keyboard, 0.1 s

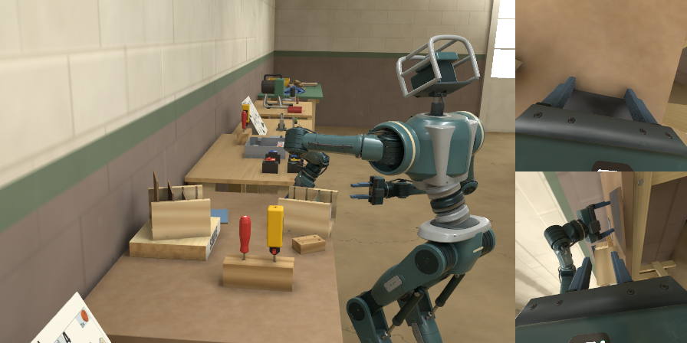R 399 619 2065, -98 -1 -18, 0 100 -1, 36. L 142 664 2063, -55 83 -4, -8 0 100, 90. Base. Camera 680, 0 25 97, 100 -1 0

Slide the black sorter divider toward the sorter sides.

L> d4 r1 q1 x1
